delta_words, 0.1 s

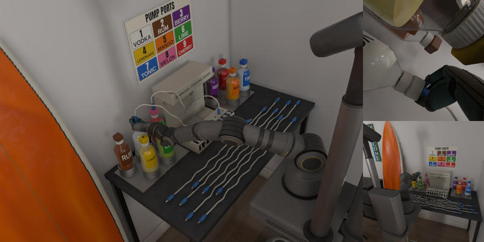R -299 833 1102, -36 7 93, -91 -26 -33, 0, tips 12 32 103, 19 43 105, 4 41 103. Base. Camera 1072, -7 62 78, 99 11 0

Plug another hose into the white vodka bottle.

R near 1 tipaway 0 open 5t500495500i500508500m500507501 B500500500
